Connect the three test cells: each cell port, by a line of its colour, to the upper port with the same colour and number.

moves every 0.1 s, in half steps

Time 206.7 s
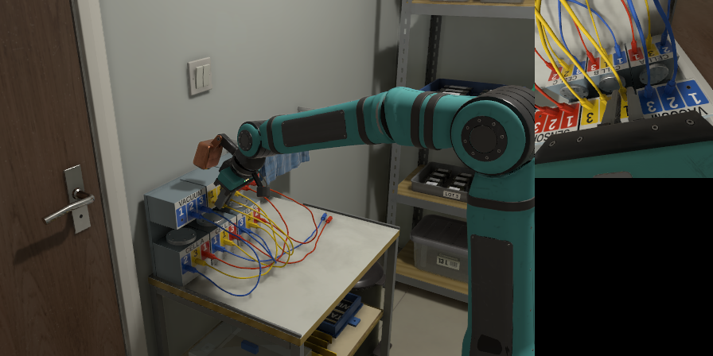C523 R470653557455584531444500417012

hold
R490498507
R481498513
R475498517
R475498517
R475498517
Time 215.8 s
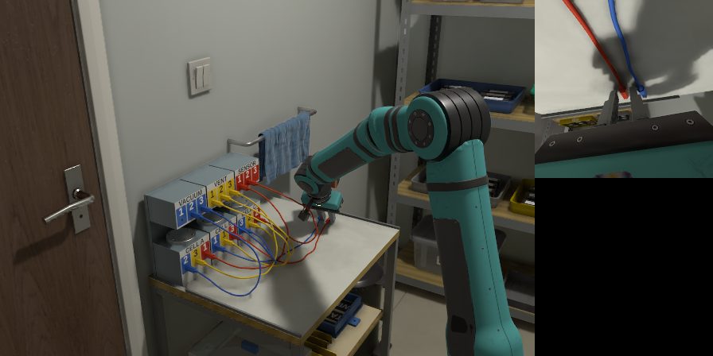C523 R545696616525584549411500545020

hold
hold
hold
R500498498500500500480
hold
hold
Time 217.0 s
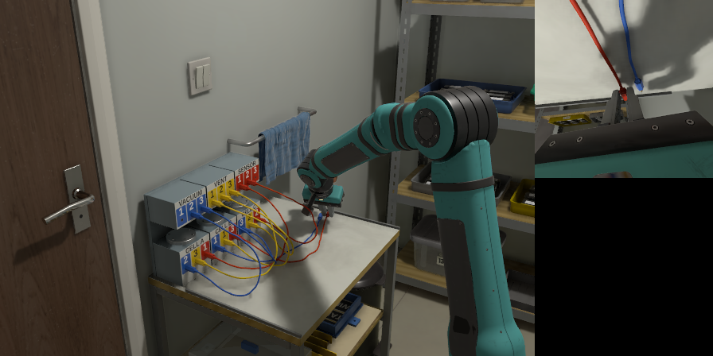C523 R545690616520584551407501536012

R489412487502460502500
R485410479502456502500
R479412471502452500500
R478418465500452500500
R474422461500452500500
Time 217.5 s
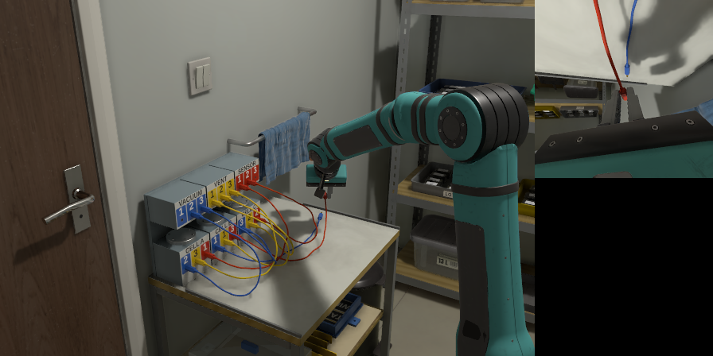C523 R541673611503584554400500504012

R474422457500452500500
R474422455500452500500
R472424455500450500500
R470426454500450502500
R466434454500452502500
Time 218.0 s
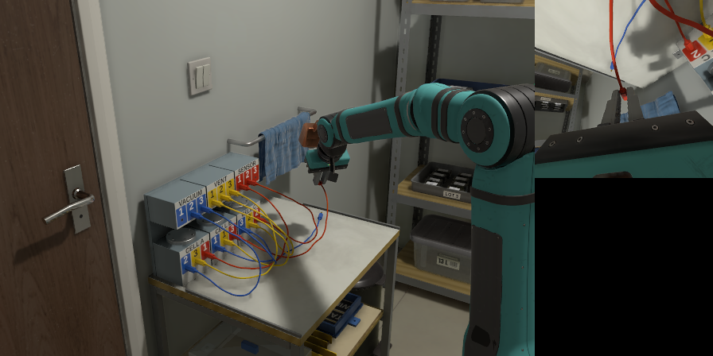C523 R537659603486584552404500474012

R460442452500452502500
R452454452500452500500
R442466451500450500500
R434478451500452500500
R429488448500452502500
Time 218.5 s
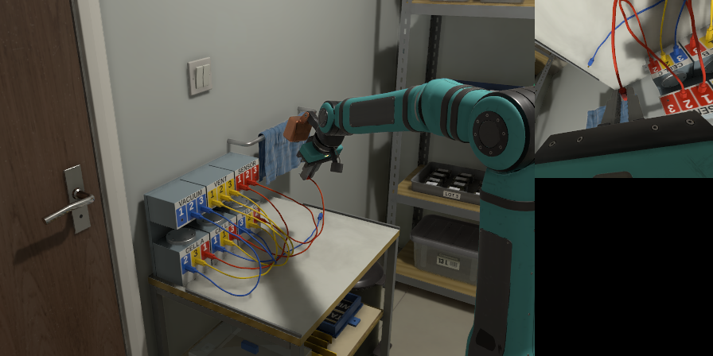C523 R525651593468584544420500440012

R422494456500452502500
R416502468500452502500
R415508488500458500500
R421514508500466500500
R441514519500476500500
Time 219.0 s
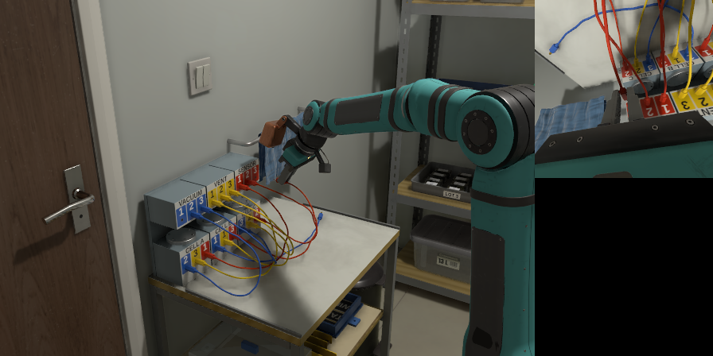C523 R509652589457584532441500419012

R461508518500486502500
R479504511
hold
hold
hold
hold
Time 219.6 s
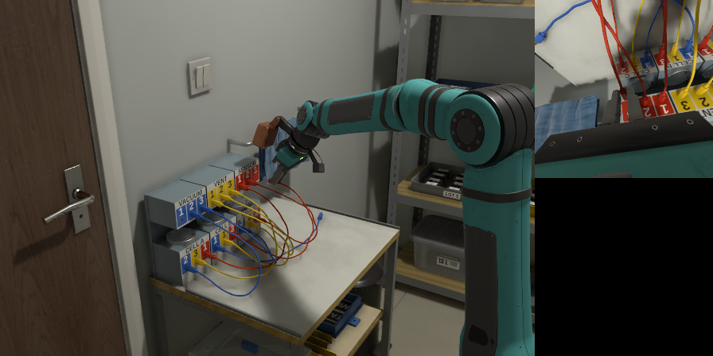C523 R505653591454584530444500417012

R486498507
R473498517
R465500522
R467500522
R471496517500500500500
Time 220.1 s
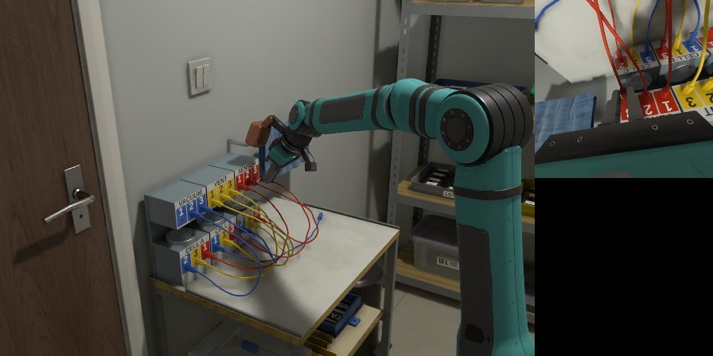C523 R500653595455584530444500417012

R475496515
R479496511
R484496509
R488498505
hold
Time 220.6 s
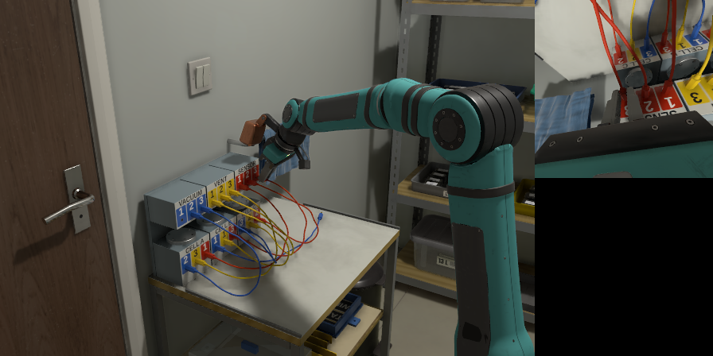C523 R496653597455584530444500417012

hold
hold
R488498505
R482498509
R475498515
R471498517
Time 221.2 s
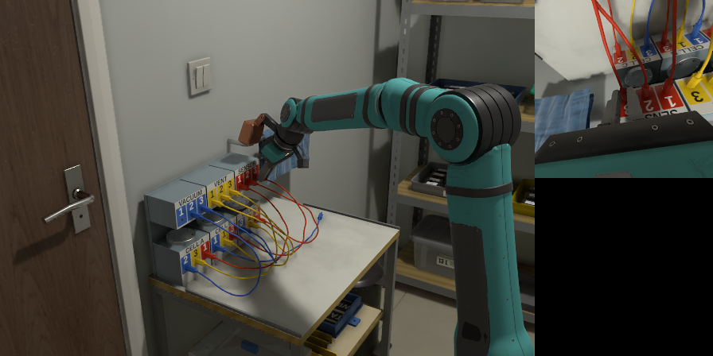C523 R495653598456585529444500417012

R473500517
hold
hold
R477500513
hold
hold
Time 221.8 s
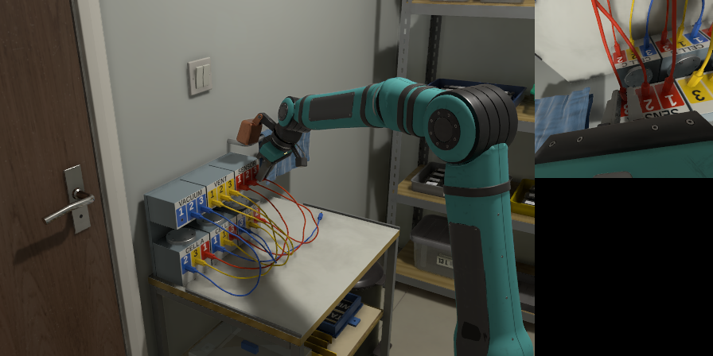C523 R495653598457586528444499417012

R488500505
R496500500
R502498496
R504498494
hold
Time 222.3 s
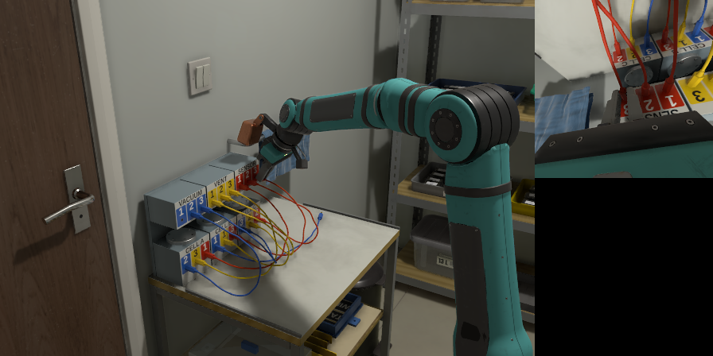C523 R495653598456584530444500417012

hold
hold
R502494494500500500510
R502488494500500500508
R504480492
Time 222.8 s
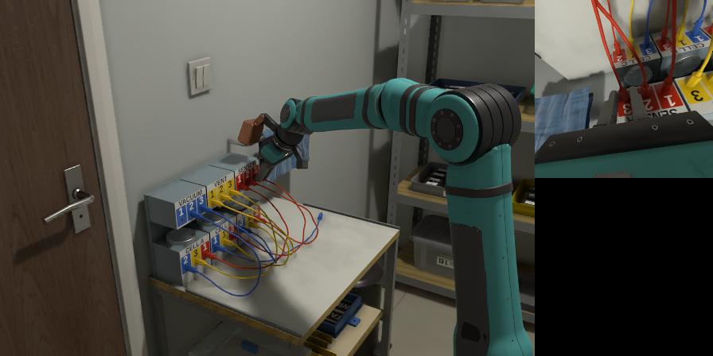C523 R495652598455584531444500417020

R506476494500502500500
R512472493500506500500
R521468487500512500500
R541464478500524500500
R559464473500534500500
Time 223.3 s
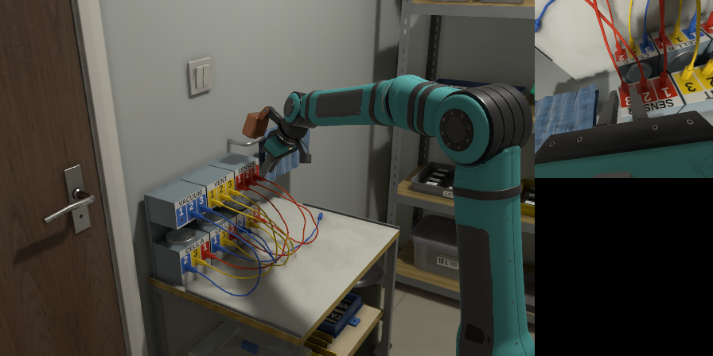C523 R499648596457584533439500421020

R579474484500542500500
R590490503500548500500
R595510529500550500500
R594524545502550500500
R589538555502550498500
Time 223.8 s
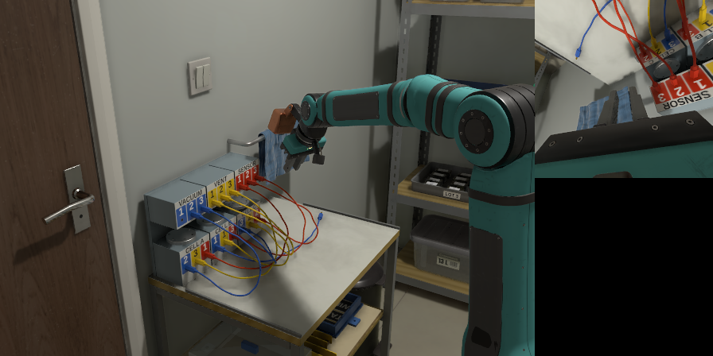C523 R516647598470584545417499445020

R581548556500552498500
R569564556500552498500
R557574555500552498500
R547586552502552498500
R542592550502552498500
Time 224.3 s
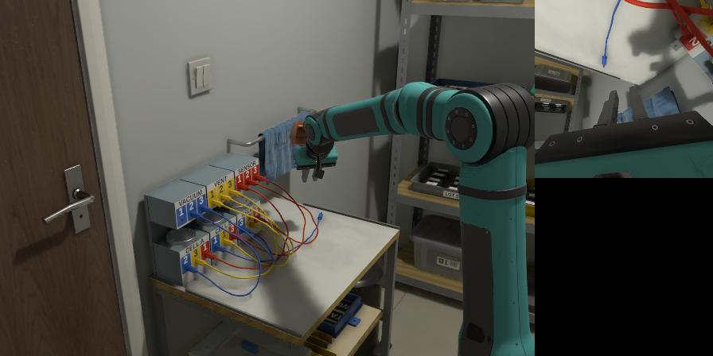C523 R531661611490584553402500482020

R538596548502552500500
R538598548500552500500
R536598546500550500500
R534598544500548498500
R524592531502538498500
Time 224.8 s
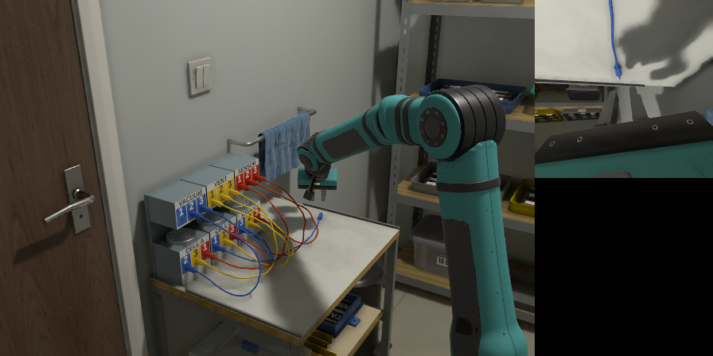C523 R537680619507584553401500514020

R515582517502528498500
R508556504
R504532500
R502514498500502500500
R500506498
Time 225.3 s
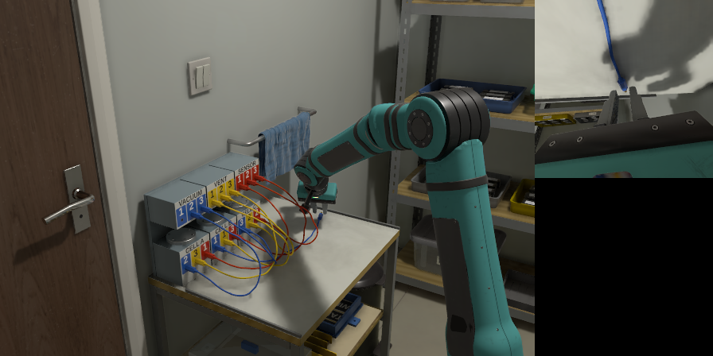C523 R540692622514584553403500526020

hold
hold
R500498498
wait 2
R500500498
R500504498
R500508500
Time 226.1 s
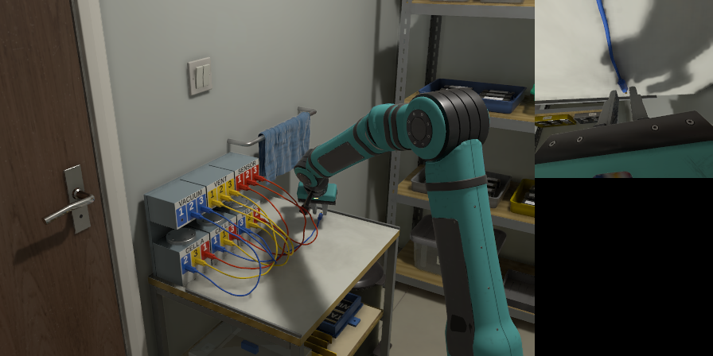C523 R540693622514584552403500526020

R500508500
R500510500
R500510498
R500510498
R500510500
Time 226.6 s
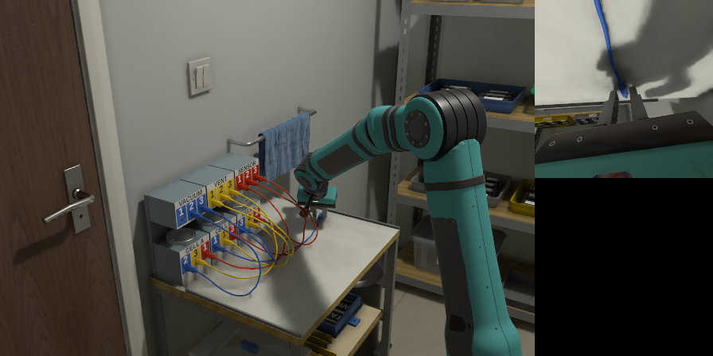C523 R540696622514584552403500526020

R500506500
hold
R500500498
hold
hold
R500496498500500500480
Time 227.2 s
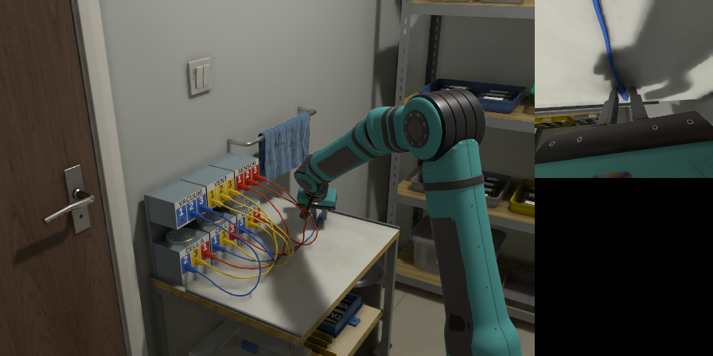C523 R540697622514584552403500526020

hold
hold
hold
R500490498
R500474498500496500500
R498454498500492500500
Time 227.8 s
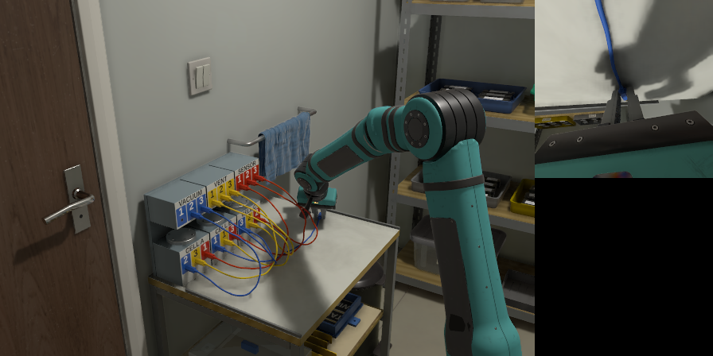C523 R540696622514584552403500526012

R498434496500488500500
R495418480500482500500
R488408453500476500500
R480408423502470500500
R475416399502468502500
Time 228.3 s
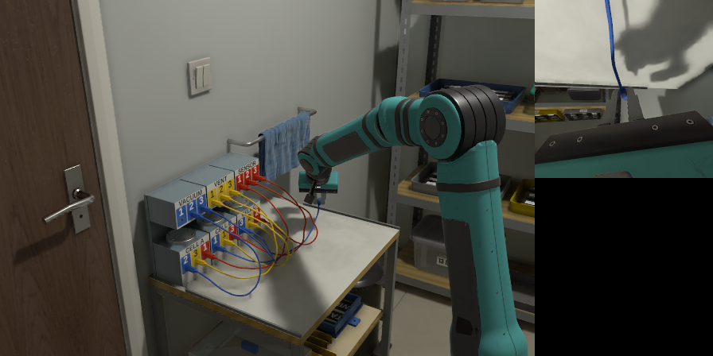C523 R538680617507584554401501512012

R472428384500466502500
R470434376500466500500
R470436374498466500500
R470436372500466500500
R470436372498468500500
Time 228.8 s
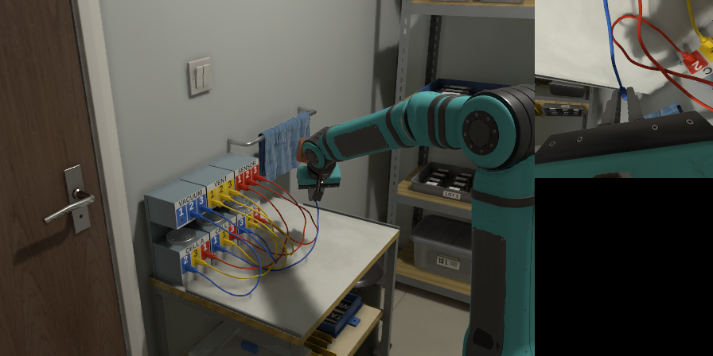C523 R533668595495584555400501491012

R470436374498468502500
R466438374498466502500
R460442374500466502500
R446448375500464500500
R432456380500464500500
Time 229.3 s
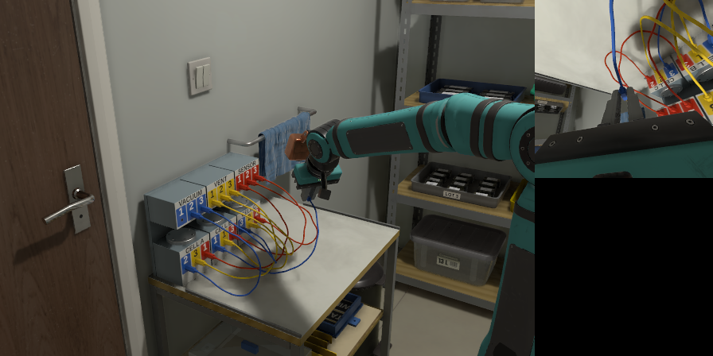C523 R525655567481584552406500466012

R418468388498464500500
R403478397498464502500
R393488404498464502500
R385492408498466502500
R382496412498466500500
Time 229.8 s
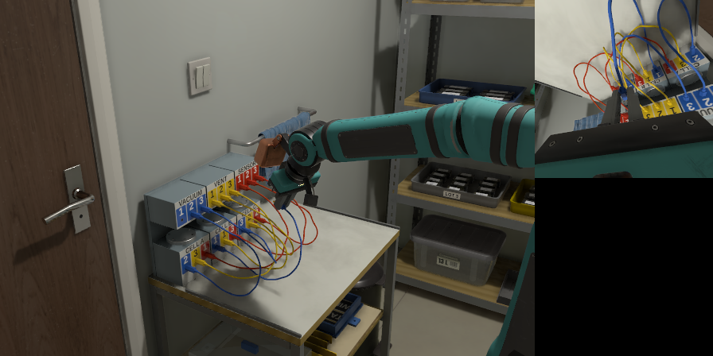C523 R505650546469584545418501443012

R380498412498466500500
R380498414500466502500
R380498414500466502500
R380500422500466502500
R381504438498468502500
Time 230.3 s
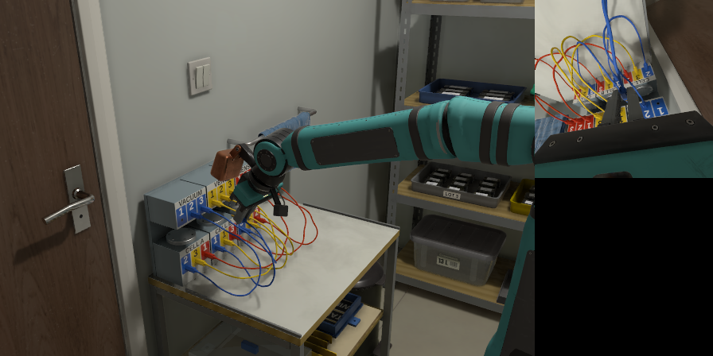C523 R481650529460584537433501426012

R390510466498474502500
R406514497498480502500
R431514515
R457510518500494500500
R479504513
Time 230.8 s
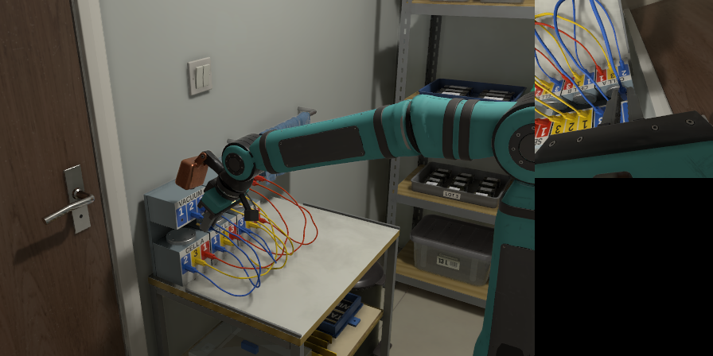C523 R463653526455584530444500417012

hold
R498498504
hold
hold
hold
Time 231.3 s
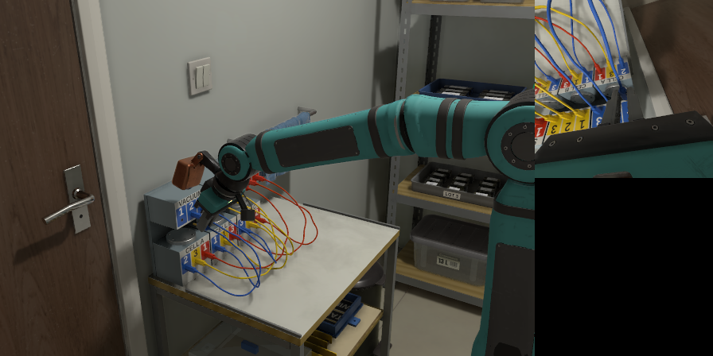C523 R462653527455584531444500417012

hold
R502498498
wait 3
R490498509500500502500
R477498519
R469500524
R467500522
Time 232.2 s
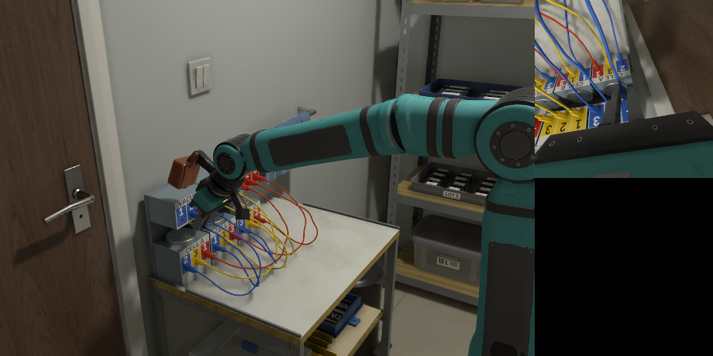C523 R459654530455584530444500417012

R473496519
R477496515
R481496513
R485496511
hold
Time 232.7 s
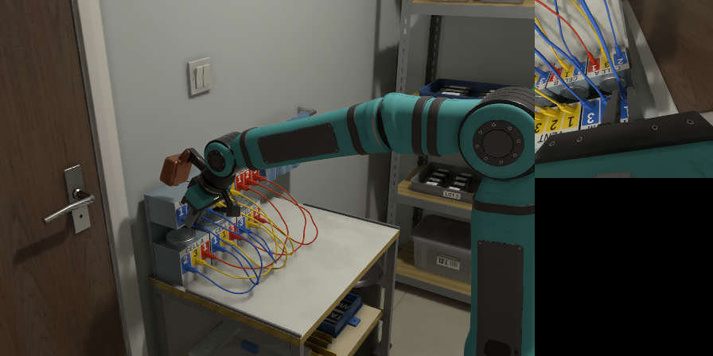C523 R454653533455584531444500417012

R496498502
hold
hold
R490498507
R481498513
R475498517
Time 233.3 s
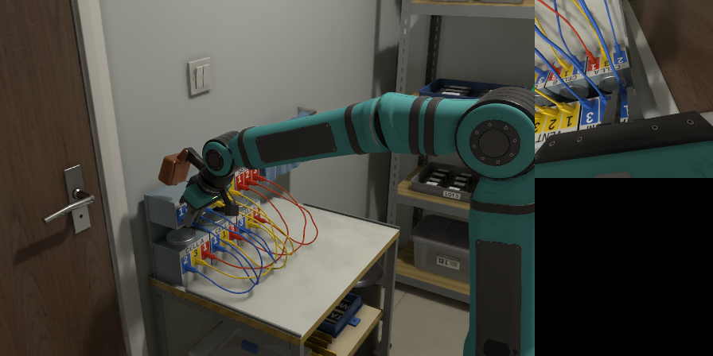C523 R453653534455584530444500417012

R477498515
R479500513
hold
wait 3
R494500504
R500500500
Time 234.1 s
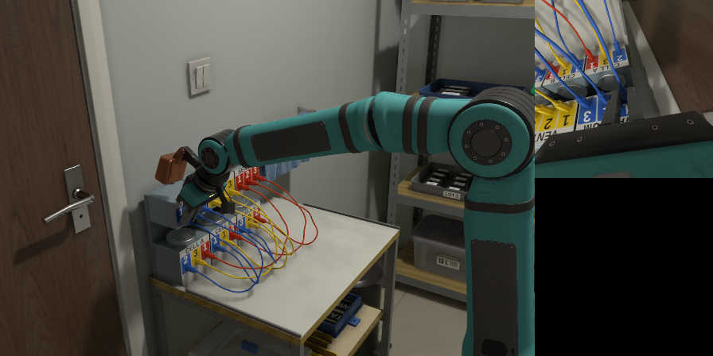C523 R451653535456585530444500417012

R504500496
R506500494
R506498494
hold
hold
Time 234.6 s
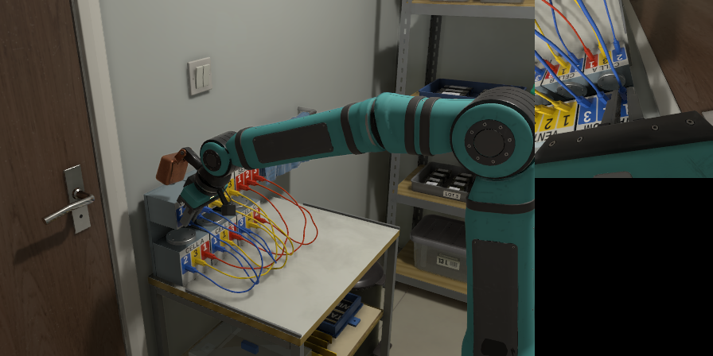C523 R451653535454583531444500417012

R506494494500498500512
R506490494
R506484496
R504482498
R506478498
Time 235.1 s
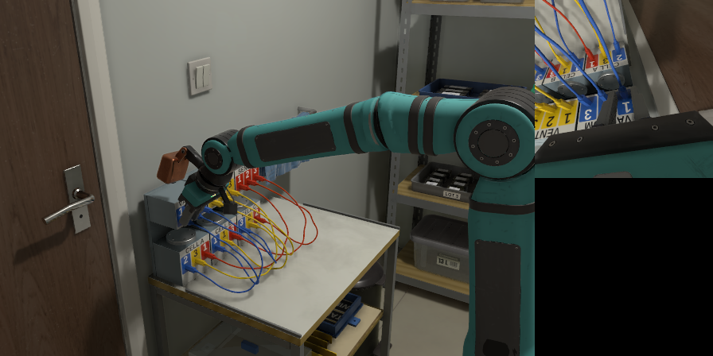C523 R452652534454583531444500417024

R510472495
R523468487
R535464476
R554460465
R568452453
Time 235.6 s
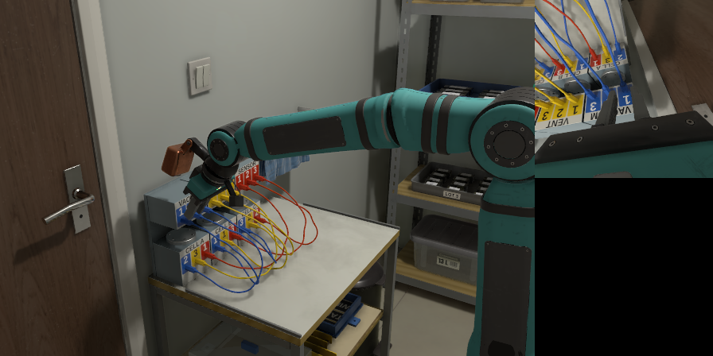C523 R457646531454583531444500417024

R579450448
R581450446
R572454454
R560462461
R541474472
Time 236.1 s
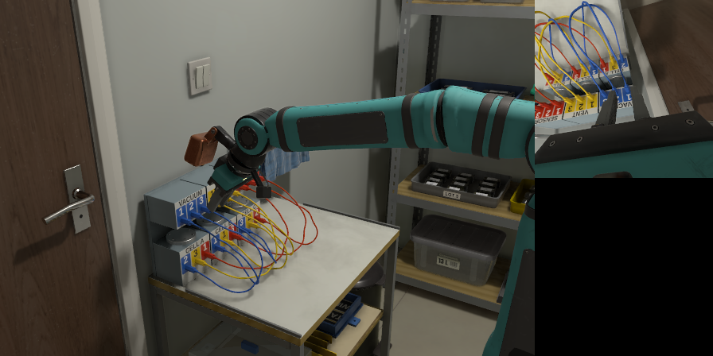C523 R472637521454583531444500417024

R527484483
R514490491
hold
R504496496
hold
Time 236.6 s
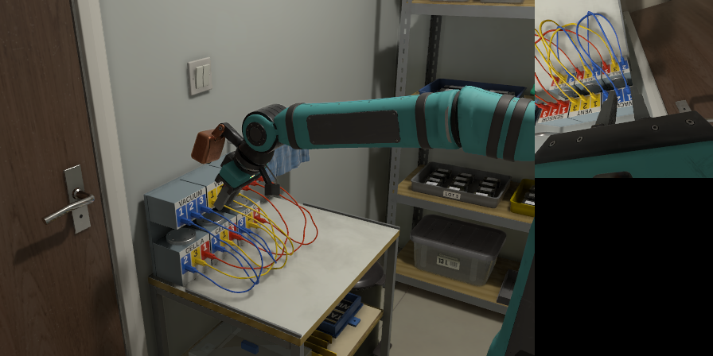C523 R475635519454583531444500417024

hold
hold
hold
hold
hold
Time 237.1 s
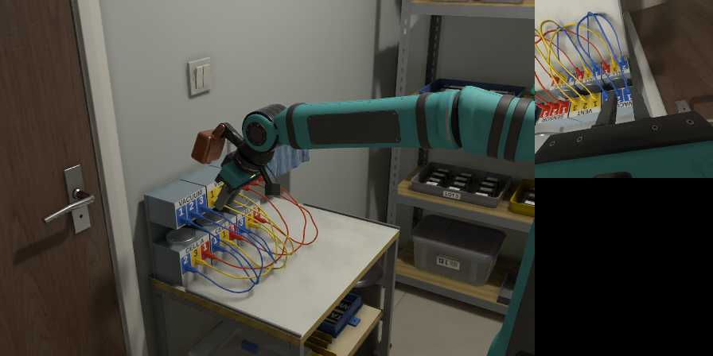C523 R475635519454584531444500417024

hold
hold
hold
hold
hold
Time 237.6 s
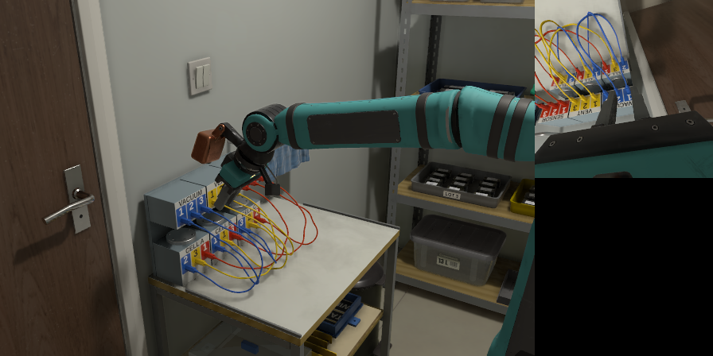C523 R475635519454584531444500417024

done
